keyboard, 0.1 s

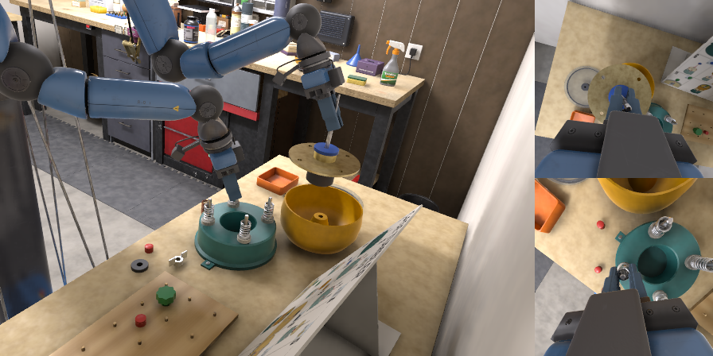R -21 473 810, 33 94 11, 30 0 -95, 21. L 186 293 846, 44 87 -23, -45 0 -89, 10. Camera 572, 6 47 88, 99 -12 0

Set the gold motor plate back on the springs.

R> f1 x20 L> x10
